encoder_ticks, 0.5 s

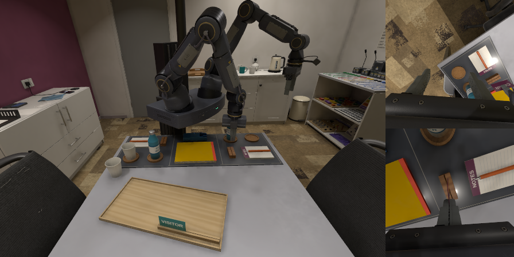R joints -12 51 5 118 -59 28 -45, 369 -84 108, 0 0 -100, 89 45 0, 0. L joints -21 34 -23 85 -8 63 6, 519 203 311, 0 0 -100, 0 -100 0, 76. Torso joints 590. Base. Camera 736 -811 581, -58 67 -46, 76 64 -3
1914,2633,2110,3396,1380,2367,1537,0,1807,2440,1791,3020,1952,2765,2118,76,590,0,0,2048

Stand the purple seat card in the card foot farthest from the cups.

1903,2700,2094,3383,1299,2334,1476,0,1807,2440,1791,3020,1952,2765,2118,76,590,0,0,2048
